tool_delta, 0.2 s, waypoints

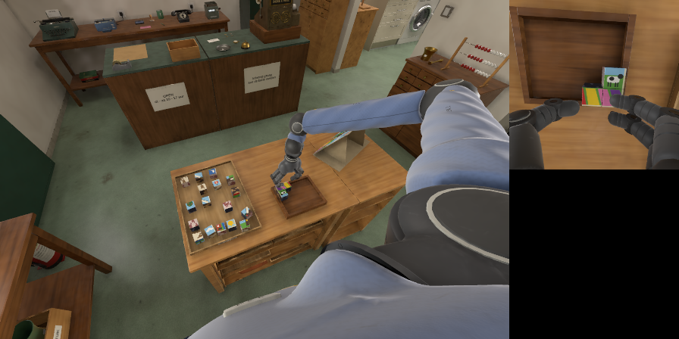R 161 874 642, -1 100 1, -93 -1 -36, 45, tips 0 -34 159, 15 33 160, -15 33 160. Base. Head -28 50. Camera 960, 0 77 64, 100 0 0

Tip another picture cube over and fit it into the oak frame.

R493527490500501500499t500500500i500499500m500500500 E500500
